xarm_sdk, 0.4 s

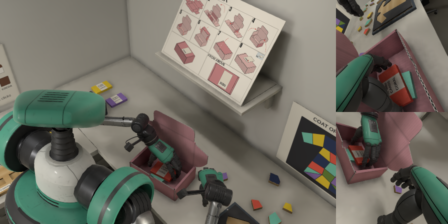R 350 -290 931, 14 10 -98, 78 60 18, 78, tips 15 0 124, 21 93 125, 4 93 125, -13 94 121, -27 92 108. L 399 -81 834, 0 0 -100, -6 100 0, 96, tips 15 12 123, 21 -105 124, 4 -106 125, -12 -106 122, -28 -105 102. Base. Camera -324 -610 1972, 60 42 -68, 58 -82 0
right.set_servo_cartesian([349.5, -289.7, 931.4, 169.9, 0.2, 127.6])
right.set_gripper_position(694)
right.move_thumb(15.1, 0.0, 124.4)
right.move_index(21.2, 93.4, 125.5)
right.move_middle(3.7, 93.3, 125.4)
right.move_ring(-12.9, 93.8, 121.4)
right.move_little(-27.1, 92.5, 107.9)
left.set_servo_cartesian([398.7, -80.6, 833.7, -179.7, -0.1, -176.5])
left.set_gripper_position(850)
left.move_thumb(15.2, 12.2, 122.8)
left.move_index(21.0, -105.5, 124.1)
left.move_middle(3.8, -106.2, 125.4)
left.move_ring(-12.5, -106.5, 121.8)
left.move_little(-27.7, -104.7, 101.9)
base.move(0.0, 0.0, 0.0)

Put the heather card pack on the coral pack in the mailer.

right.set_gripper_position(697)
right.move_thumb(15.3, 0.1, 124.4)
right.move_index(21.2, 92.6, 125.4)
right.move_middle(3.7, 93.9, 125.3)
right.move_ring(-12.9, 93.9, 121.4)
right.move_little(-27.7, 95.7, 107.1)
left.set_servo_cartesian([396.4, -72.1, 893.3, -179.7, -0.1, -176.0])
left.move_thumb(15.2, 12.3, 122.8)
left.move_index(21.0, -104.8, 124.3)
left.move_middle(3.9, -106.1, 125.3)
left.move_ring(-12.4, -105.9, 121.8)
left.move_little(-27.9, -105.4, 101.9)
base.move(0.0, 0.1, 0.0)
